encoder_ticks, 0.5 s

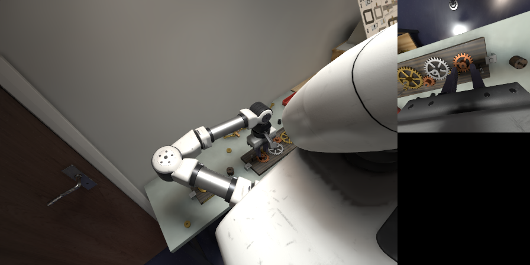R joints -37 104 82 138 75 84 86, 500 -180 71, -1 -1 -100, 13 99 -1, 29. Torso joints 507. Base. Camera 148 202 746, 68 -26 -68, -56 -79 -26
1629,3228,2984,3618,2897,3009,3025,29,507,0,0,2048

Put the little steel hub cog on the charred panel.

1474,3208,2929,3582,2870,3071,3191,29,507,0,0,2048
